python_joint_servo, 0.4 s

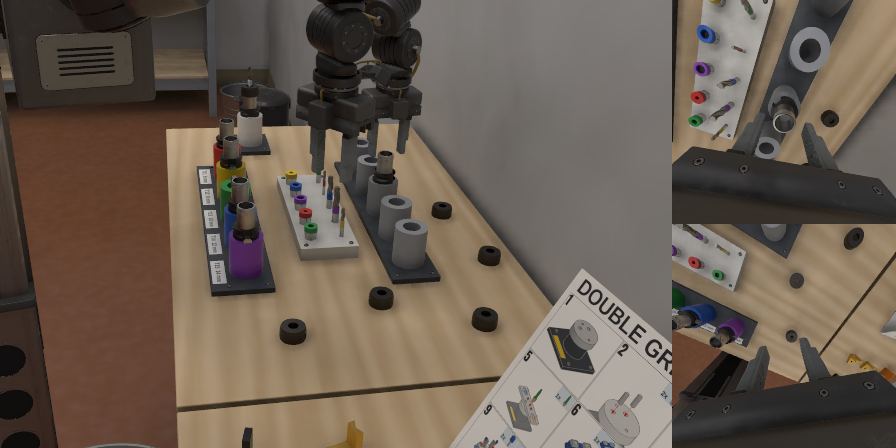R joints 111 30 -124 136 -61 -3 -20, 380 -226 262, 0 0 -100, 49 -87 0, 43. L joints 87 -8 -123 45 -64 21 56, 626 53 154, 0 0 -100, 100 -4 0, 52. Torso joints 932. Base. Camera -64 -1193 738, 38 80 -47, 92 -40 6
right.servo_j([1.936, 0.530, -2.172, 2.374, -1.063, -0.060, -0.348])
right.gripper.move(0.043)
left.servo_j([1.520, -0.139, -2.153, 0.785, -1.109, 0.360, 0.983])
left.gripper.move(0.052)
torso.move(0.932)
base.move(0.000, 0.000, 0.000)

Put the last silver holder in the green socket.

right.servo_j([1.936, 0.530, -2.172, 2.375, -1.063, -0.061, -0.347])
left.servo_j([1.460, -0.172, -2.194, 0.692, -1.077, 0.377, 0.953])
left.gripper.move(0.012)
